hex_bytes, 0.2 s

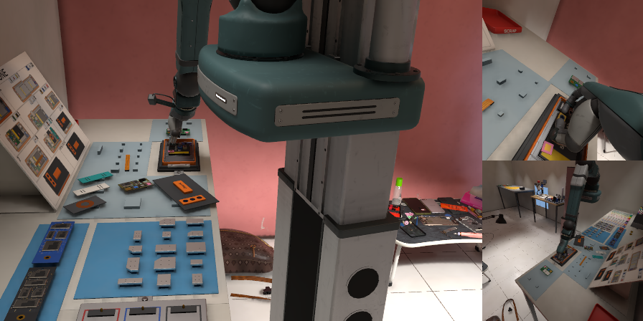R -179 512 1348, -17 98 -9, -9 7 99, 6, tips 18 31 106, 19 61 108, 6 44 64. Base. Camera 527, 1 38 93, 100 -3 0

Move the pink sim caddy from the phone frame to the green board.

8077FF7DB800800800EEA8008008008008108008007F385B800800800
